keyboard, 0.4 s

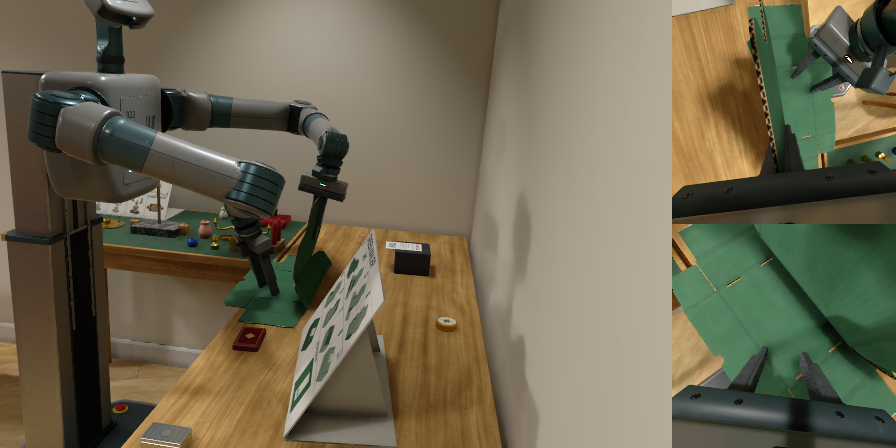R -155 592 1492, 28 94 20, 58 0 -81, 60. L -42 453 1559, -18 98 3, -97 -18 16, 3. Base. Camera 610, 1 26 97, 100 -6 0

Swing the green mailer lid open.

L> d51 r7 s9 i2 j9 x2
